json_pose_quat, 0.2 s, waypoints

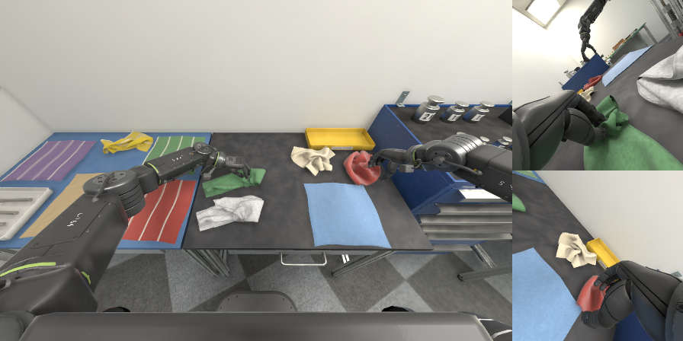R 496 -409 952, 0 0 -100, 98 18 0, 44, tips 13 11 104, 18 67 105, 3 68 105, -11 68 102, -23 70 92. L 575 44 828, 1 -41 -91, -3 91 -41, 1, tips 12 -31 105, 21 -44 106, 6 -46 107, -8 -36 47, -18 -35 43. Base. Head 0 50. Camera 131 -2 1396, 64 0 -77, 0 -100 0
{"right": {"position": [0.496, -0.409, 0.952], "rotation": [0.000, -0.641, -0.767, -0.001], "gripper": 0.044, "thumb": [0.013, 0.011, 0.104], "index": [0.018, 0.067, 0.105], "middle": [0.003, 0.068, 0.105], "ring": [-0.011, 0.068, 0.102], "little": [-0.023, 0.070, 0.092]}, "left": {"position": [0.575, 0.044, 0.828], "rotation": [0.001, -0.018, 0.978, -0.208], "gripper": 0.001, "thumb": [0.012, -0.031, 0.105], "index": [0.021, -0.044, 0.106], "middle": [0.006, -0.046, 0.107], "ring": [-0.008, -0.036, 0.047], "little": [-0.018, -0.035, 0.043]}, "base": [0.000, 0.000, 0.000], "head": [-0.001, 0.874]}

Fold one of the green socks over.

{"right": {"position": [0.496, -0.409, 0.953], "rotation": [0.001, -0.641, -0.767, -0.001], "gripper": 0.045, "index": [0.018, 0.068, 0.105], "ring": [-0.011, 0.069, 0.102], "little": [-0.023, 0.071, 0.092]}, "left": {"position": [0.575, 0.046, 0.828], "rotation": [0.001, -0.018, 0.979, -0.205], "gripper": 0.000, "thumb": [0.015, -0.048, 0.098], "index": [0.017, -0.032, 0.102], "middle": [0.005, -0.036, 0.102], "ring": [-0.009, -0.036, 0.047], "little": [-0.018, -0.034, 0.043]}, "head": [0.001, 0.874]}
